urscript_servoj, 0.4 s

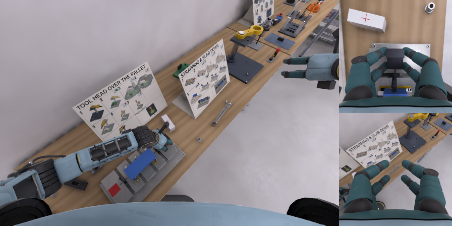R joints -28 71 41 127 66 -62 112, 499 -390 1268, 76 7 -64, 9 -100 0, 24, tips 19 -20 131, 19 20 131, -19 20 131, -19 -20 131. L joints 24 29 -69 96 25 -54 109, 412 25 886, 32 -32 -89, -71 -70 0, 25, tips 19 20 130, 19 -21 131, -19 -21 131, -19 20 131. Torso joints 901. Base. Head 0 57. Camera 123 -2 1588, 54 0 -84, 0 -100 0
servoj([-0.4921, 1.2333, 0.7169, 2.2239, 1.1459, -1.0817, 1.9465]) # right
rq_move(200) # right
set_thumb([0.019, -0.020, 0.131]) # right
set_index([0.019, 0.020, 0.131]) # right
set_middle([-0.019, 0.020, 0.131]) # right
set_ring([-0.019, -0.020, 0.131]) # right
servoj([0.4199, 0.5059, -1.1986, 1.6691, 0.4283, -0.9389, 1.9070]) # left
rq_move(198) # left
set_thumb([0.019, 0.020, 0.130]) # left
set_index([0.019, -0.021, 0.131]) # left
set_middle([-0.019, -0.021, 0.131]) # left
set_ring([-0.019, 0.020, 0.131]) # left
set_torso([0.901])
set_base([0.000, 0.000, 0.0000])
set_head([-0.0006, 0.9991])

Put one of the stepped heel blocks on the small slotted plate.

servoj([-0.4926, 1.2316, 0.7177, 2.2248, 1.1455, -1.0823, 1.9458]) # right
rq_move(201) # right
set_ring([-0.019, -0.021, 0.131]) # right
servoj([0.4106, 0.4961, -1.2021, 1.6385, 0.4188, -0.9131, 1.9025]) # left
rq_move(232) # left
set_thumb([0.019, -0.004, 0.119]) # left
set_index([0.019, 0.016, 0.110]) # left
set_middle([-0.019, 0.017, 0.109]) # left
set_ring([-0.019, -0.016, 0.110]) # left
set_base([0.000, 0.000, -0.0003])
